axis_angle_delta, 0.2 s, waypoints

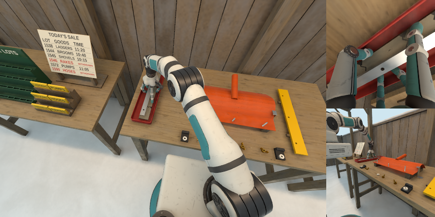R 643 415 23, -1 7 -100, -1 100 7, 59, tips 0 -43 146, 99 -33 140, 21 28 146, -21 28 146, -103 -34 137. Base. Camera 12 204 832, 52 10 -85, 20 -98 0

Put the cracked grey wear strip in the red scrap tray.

position: -0.1 0.0 -0.3; rotation: 0.58 -0.80 -0.13 0.1; gripper: 4.4; thumb: 0.0 1.2 -0.4; index: 0.0 0.1 0.0; middle: -0.4 -0.9 -0.3; ring: 0.3 -0.9 -0.3; little: 0.1 0.0 0.1
base: 0.0 0.0 0.0
